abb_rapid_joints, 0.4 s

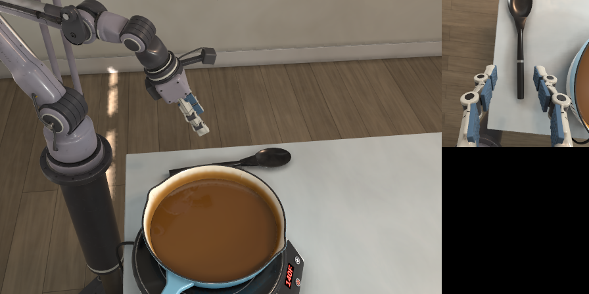R joints 27 -35 92 15 69 145, 288 -84 159, 43 5 -90, 9 -100 -1, 50. Camera 227 -806 818, 11 69 -72, 99 -12 3
MoveAbsJ [27.2,-35.0,91.9,15.0,68.7,145.0], vmax, fine, tool0;
g_MoveTo 50.4;

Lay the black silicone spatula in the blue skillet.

MoveAbsJ [32.7,-35.5,99.3,17.0,70.2,137.6], vmax, fine, tool0;
